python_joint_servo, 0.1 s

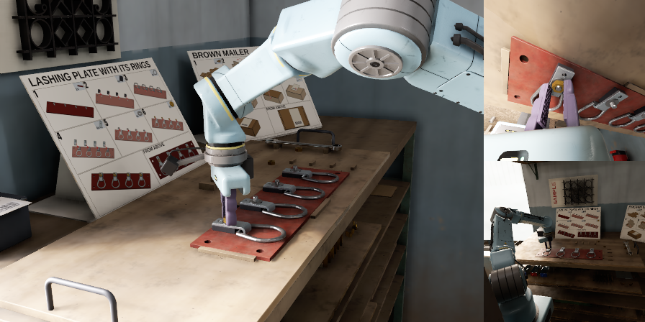R joints -38 63 -61 87 36 78 86, 639 58 866, -1 -1 -100, 62 -78 0, 21. Torso joints 493. Base. Camera 256 816 1187, 41 -87 -26, -91 -42 -2
arm.servo_j([-0.670, 1.099, -1.060, 1.514, 0.623, 1.359, 1.495])
arm.gripper.move(0.021)
torso.move(0.493)
base.move(0.000, 0.000, 0.000)

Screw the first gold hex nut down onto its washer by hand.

arm.gripper.move(0.032)
